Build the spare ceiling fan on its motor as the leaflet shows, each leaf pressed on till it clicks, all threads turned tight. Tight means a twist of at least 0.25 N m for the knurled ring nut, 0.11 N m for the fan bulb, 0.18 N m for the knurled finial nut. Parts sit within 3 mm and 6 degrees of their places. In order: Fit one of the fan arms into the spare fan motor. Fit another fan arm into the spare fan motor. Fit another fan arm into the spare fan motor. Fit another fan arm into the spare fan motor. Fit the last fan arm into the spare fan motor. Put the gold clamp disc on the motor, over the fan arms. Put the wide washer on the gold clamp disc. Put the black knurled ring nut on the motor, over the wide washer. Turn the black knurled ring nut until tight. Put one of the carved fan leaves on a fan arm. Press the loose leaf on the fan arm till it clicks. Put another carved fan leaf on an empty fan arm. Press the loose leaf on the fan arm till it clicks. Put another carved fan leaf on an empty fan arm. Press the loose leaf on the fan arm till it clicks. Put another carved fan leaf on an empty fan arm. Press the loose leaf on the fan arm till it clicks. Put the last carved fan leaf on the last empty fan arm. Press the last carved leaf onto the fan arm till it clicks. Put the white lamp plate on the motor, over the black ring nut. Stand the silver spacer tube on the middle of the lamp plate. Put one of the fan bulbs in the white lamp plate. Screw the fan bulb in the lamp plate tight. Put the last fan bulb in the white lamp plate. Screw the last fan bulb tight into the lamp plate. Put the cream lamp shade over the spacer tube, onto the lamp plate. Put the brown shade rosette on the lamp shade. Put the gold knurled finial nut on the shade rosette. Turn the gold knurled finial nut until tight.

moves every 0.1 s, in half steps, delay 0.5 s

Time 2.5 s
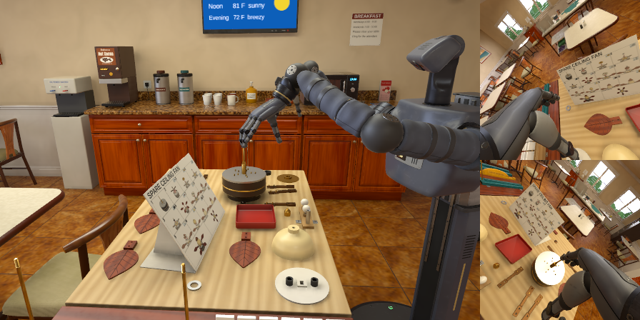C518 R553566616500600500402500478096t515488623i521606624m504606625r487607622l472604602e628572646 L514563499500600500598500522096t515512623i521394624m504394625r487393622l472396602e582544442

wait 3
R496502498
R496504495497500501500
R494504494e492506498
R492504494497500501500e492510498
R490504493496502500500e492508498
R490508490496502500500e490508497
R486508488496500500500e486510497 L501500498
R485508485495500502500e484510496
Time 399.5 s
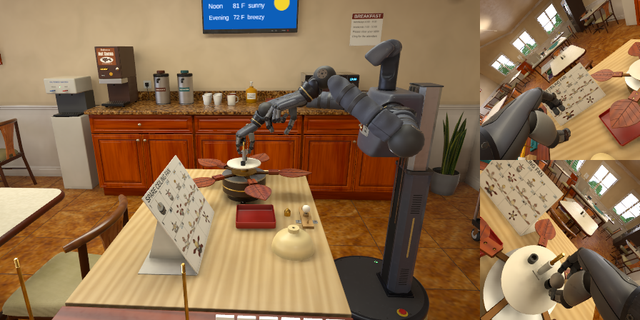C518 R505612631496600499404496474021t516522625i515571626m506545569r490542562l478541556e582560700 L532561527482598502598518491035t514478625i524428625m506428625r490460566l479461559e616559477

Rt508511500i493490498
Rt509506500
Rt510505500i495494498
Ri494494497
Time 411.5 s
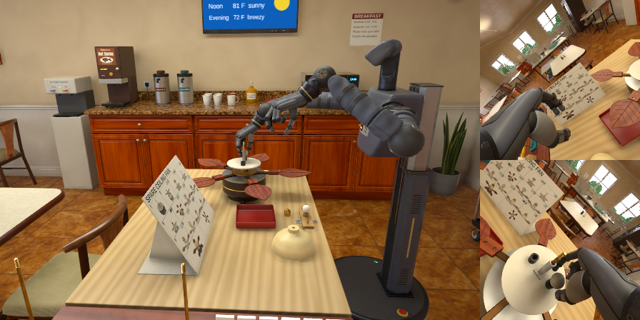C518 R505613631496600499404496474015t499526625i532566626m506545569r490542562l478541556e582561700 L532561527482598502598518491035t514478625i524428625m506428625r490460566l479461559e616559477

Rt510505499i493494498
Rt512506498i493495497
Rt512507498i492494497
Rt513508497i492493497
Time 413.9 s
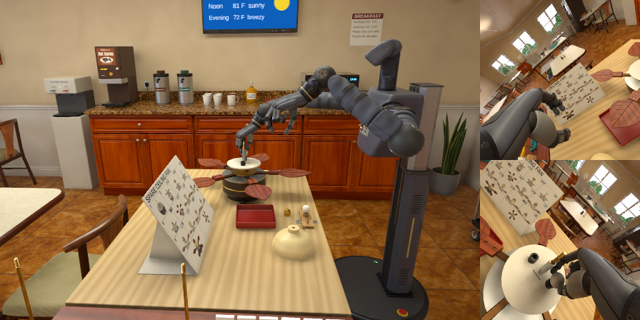C518 R505613631496600499404496474004t500533625i531560626m506545569r490542562l478541556e582561700 L532561527482598502598518491035t514478625i524428625m506428625r490460566l479461559e616559477

Rt511510498i494492498
Rt509511497
Rt504500499i497502500
Rt503497500i499505500
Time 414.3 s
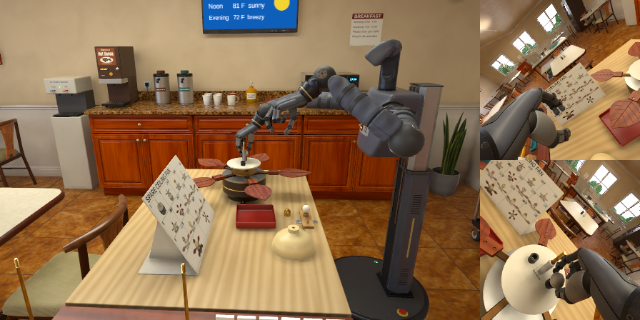C518 R505613631496600499404496474012t505528625i525564626m506545569r490542562l478541556e582561700 L532561527482598502598518491035t514478625i524428625m506428625r490460566l479461559e616559477

Rt501497500i500505500
R500500500t495498500i506503500
Rt487502500i513498500
Rt482507500i516493500
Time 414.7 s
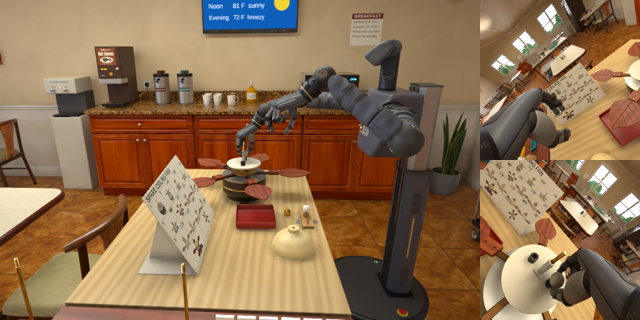C518 R505613631496600499404496474016t515525625i515567626m506545569r490542562l478541556e582561700 L532561527482598502598518491035t514478625i524428625m506428625r490460566l479461559e615559477

Rt485509500i513492500
Rt494509499i505492499
Rt504510499i498491498
Rt509511499i494489498
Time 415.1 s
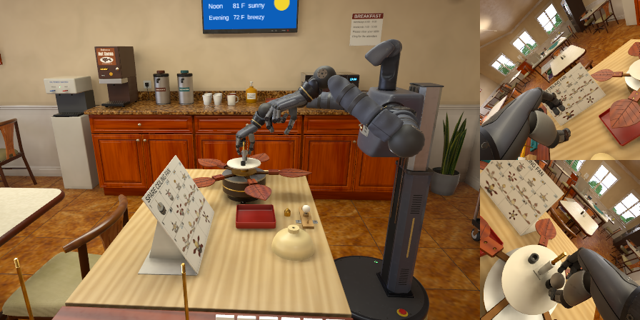C518 R505613631496600499404496474022t515522625i516572626m506545569r490542562l478541556e582561700 L532561527482598502598518491035t514478625i524428625m506428625r490460566l479461559e616559477

Rt509506501i494493499
Rt509505500
Rt509505500i494494498
Rt511506499i494494498
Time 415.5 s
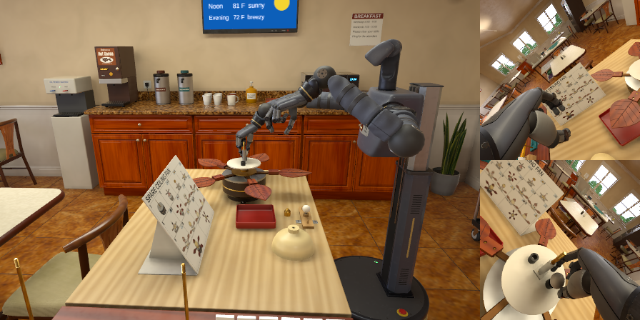C518 R504613631496600499404496474009t496530625i533563626m506545569r490542562l478541556e582561700 L532561527482598502598518491035t514478625i524428625m506428625r490460566l479461559e616559477

Rt512506498i493495497
Rt513507498i492494497
Rt513508497i492493497
Rt512510497i493492497
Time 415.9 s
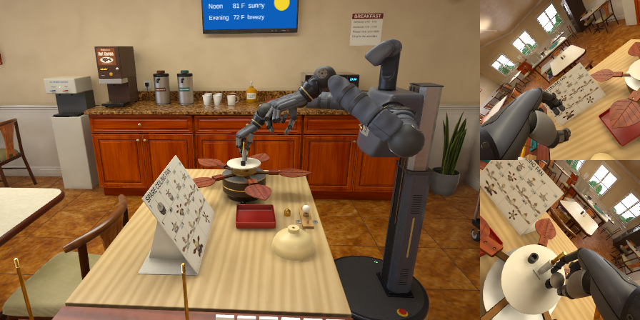C518 R505613631496600498404495474006t500532625i530561626m506545569r490542562l478541556e582561700 L532561527482598502598518491035t514478625i524428625m506428625r490460566l479461559e616559477

Rt510511498i496491498
Rt505501500i497501500
Rt503498500i498504500
Rt502497500i499505500
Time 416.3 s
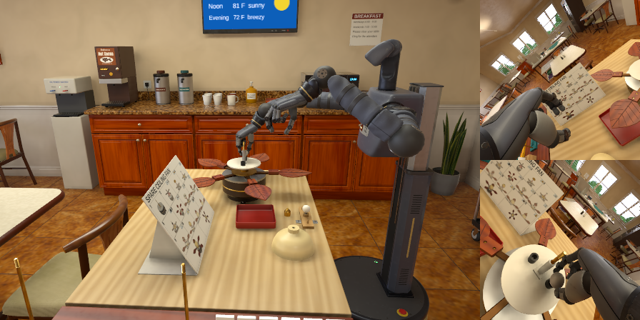C518 R505613631496600499404496474013t506527625i524565626m506545569r490542562l478541556e582561700 L532561527482598502598518491035t514478625i524428625m506428625r490460566l479461559e616559477

R501502498t498498500i502504500
Rt490501500i510501500
Rt483505500i516495500
Rt483509500i516492500
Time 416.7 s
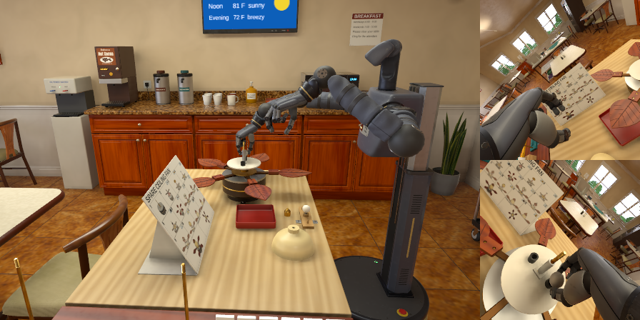C518 R505613631496600499404496474017t515524625i515567626m506545569r490542562l478541556e582561700 L532561527482598502598518491035t514478625i524428625m506428625r490460566l479461559e615559477

Rt491509499i509491499
Rt500510499i500491499
Rt507510499i494490498
Rt508510499i493490498
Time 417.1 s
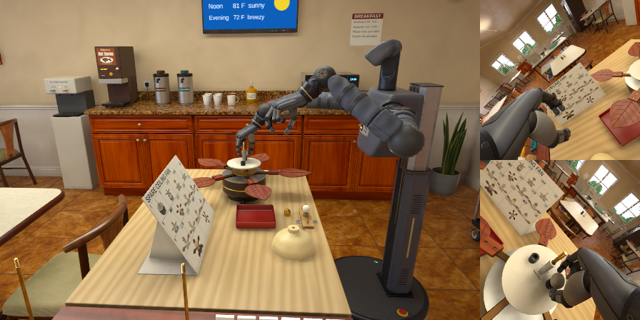C518 R505613631496600499404496474022t512522625i519572626m506545569r490542562l478541556e582561700 L532561527482598502598518491035t514478625i524428625m506428625r490460566l479461559e616559477

Rt509505500i495493498
Rt510505500i495494498
Rt511504500i494495498
Rt512505499i493495497
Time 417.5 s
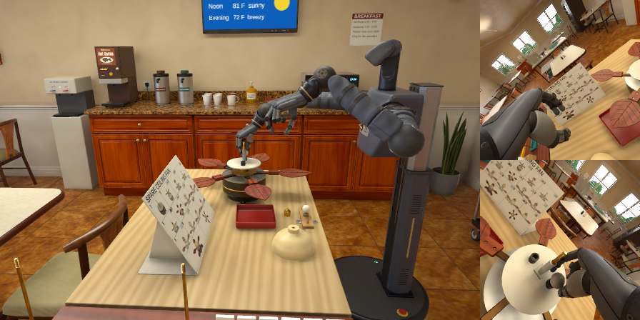C518 R505613631496600499404496474007t497531624i533561625m506545569r490542562l478541556e582561700 L532561527482598502598518491035t514478625i524428625m506428625r490460566l479461559e616559477

Rt513506498i492495497
Rt513507498i492494498
Rt512509498i492493498
Rt511510498i494491498
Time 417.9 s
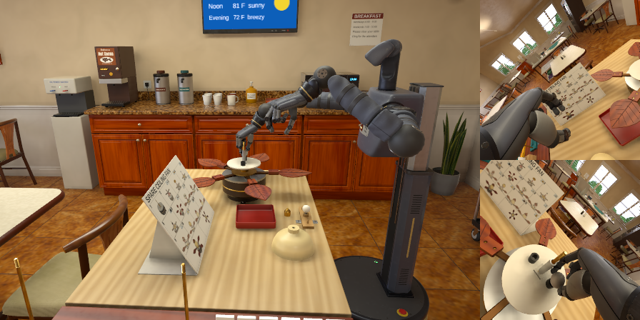C518 R505613631496600499404496474006t500532624i530561626m506545569r490542562l478541556e582561700 L532561527482598502598518491035t514478625i524428625m506428625r490460566l479461559e616559477

hold
Rt504499500i498502500
Rt502496499i499505500
Rt500497500i500505500
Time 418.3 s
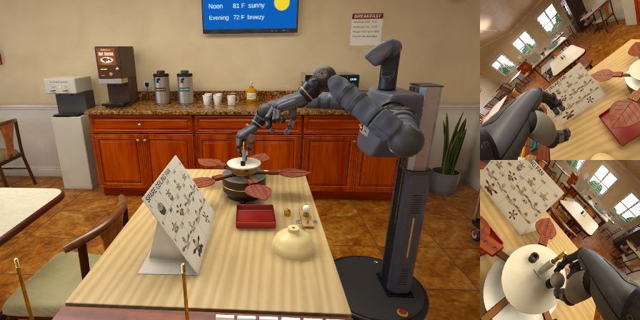C518 R505613631496600499404496474014t508526625i522566626m506545569r490542562l478541556e582561700 L532561527482598502598518491035t514478625i524428625m506428625r490460566l479461559e615559477

Rt493499500i507502500
Rt485503500i514497500
Rt482508500i517493500
Rt487509499i511492499
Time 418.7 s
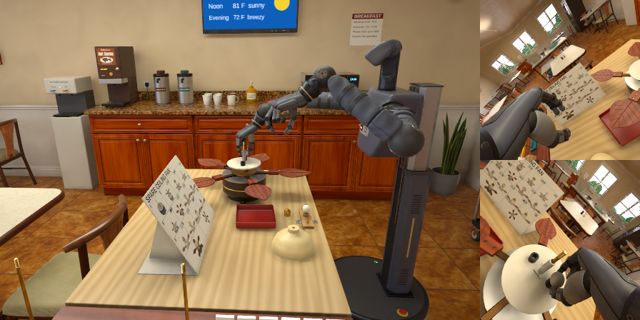C518 R505613631496600499404496474017t516524625i515567626m506545569r490542562l478541556e582561700 L532561527482598502598518491035t514478625i524428625m506428625r490460566l479461559e615559477

Rt497510499i504491499
R500500500t505510499i496490498
Rt508510500i493490498
Rt509506500
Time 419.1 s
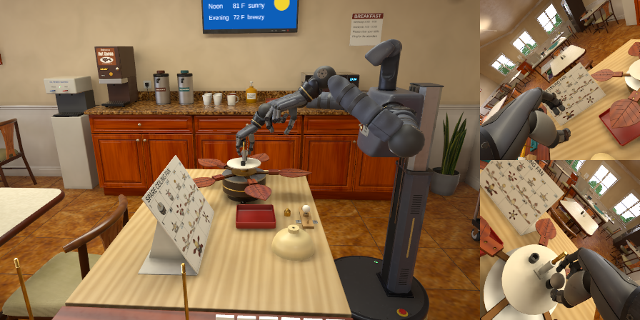C518 R505613631496600499404496474021t509522625i523571626m506545569r490542562l478541556e582561700 L532561527482598502598518491035t514478625i524428625m506428625r490460566l479461559e616559477

Ri495494498
Rt510505500i495495498
Rt511505499i493495498
Rt513505498i493495497
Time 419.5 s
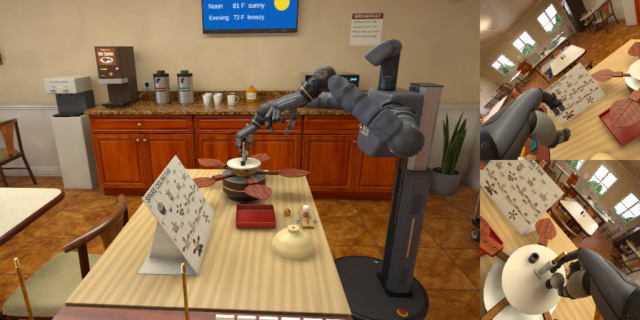C518 R505613631496600499404496474004t498533624i532560625m506545569r490542562l478541556e582561700 L532561527482598502598518491035t514478625i524428625m506428625r490460566l479461559e616559477

Rt513506498i492494497
Rt513508498i493493498
Rt512510498i494492498
Rt510511497i496491498
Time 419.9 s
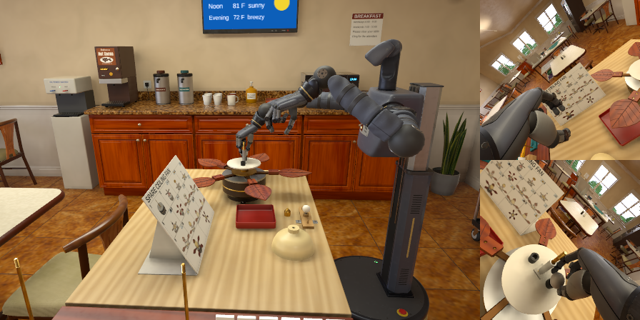C518 R505613631496600499404496474007t500531625i529561626m506545569r490542562l478541556e582561700 L532561527482598502598518491035t514478625i524428625m506428625r490460566l479461559e616559477

Rt505500500i497501500
Rt503497500i498504500
Rt502497500i499505500
Rt497498500i504504500
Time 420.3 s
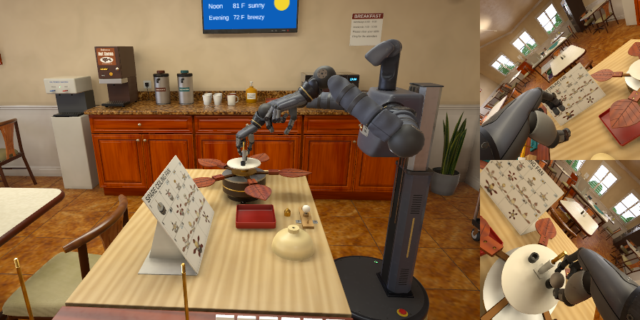C518 R505613631496600499404496474015t509525625i520566626m506545569r490542562l478541556e582561700 L532561527482598502598518491035t514478625i524428625m506428625r490460566l479461559e615559477

Rt488501500i511500500
Rt482506500i516494500
Rt484509499i515492499
Rt492510499i507491499
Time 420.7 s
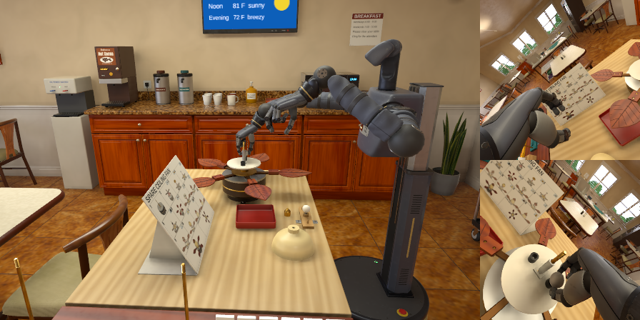C518 R505613631496600499404496474019t516523625i515568626m506545569r490542562l478541556e582561700 L532561527482598502598518491035t514478625i524428625m506428625r490460566l479461559e615559477

Rt502510500i499491499
Rt508510500i494490499
Rt510507500
Ri495494498
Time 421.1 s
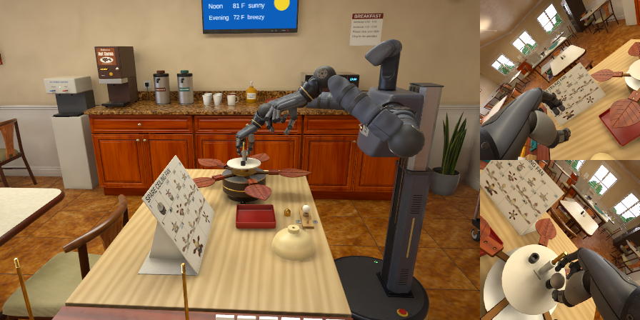C518 R505613631496600499404496474019t505523625i526570626m506545569r490542562l478541556e582561700 L532561527482598502598518491035t514478625i524428625m506428625r490460566l479461559e616559477

Rt510505500i495494498
R500502500t510505499i493495497
Rt512505498i493495497
Rt513506498i492495497
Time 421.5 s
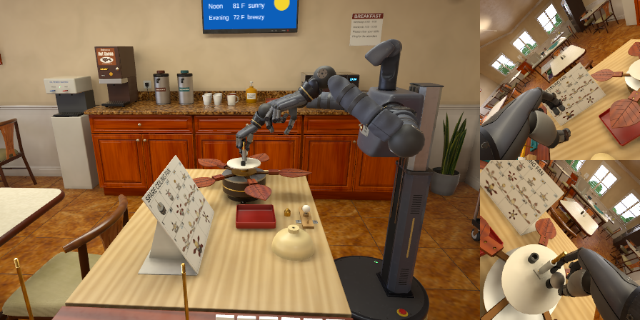C518 R505613631496600499404496474004t498533625i532560626m506545569r490542562l478541556e582561700 L532561527482598502598518491035t514478625i524428625m506428625r490460566l479461559e616559477

Rt513508498i492493498
Rt512509498i493492498
Rt511511498i495491498
Rt506501500i496501500
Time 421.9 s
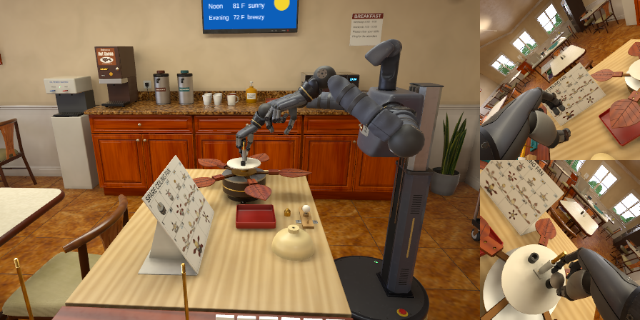C518 R505613631496600498404495474008t501530625i528562626m506545569r490542562l478541556e582561700 L532561527482598502598518491035t514478625i524428625m506428625r490460566l479461559e615559477

Rt504499499i498503500
Rt502497499i499505500
Rt499497500i501504500
Rt491499500i508501500
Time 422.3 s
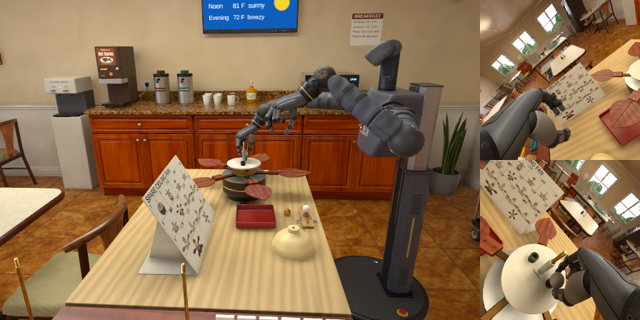C518 R505613631496600499404496474015t511525625i518566626m506545569r490542562l478541556e582561700 L532561527482598502598518491035t514478625i524428625m506428625r490460566l479461559e615559477

R500500500t484504500i515496500
Rt483509500i517492500
Rt489510500i510492500
Rt499510500i502491499
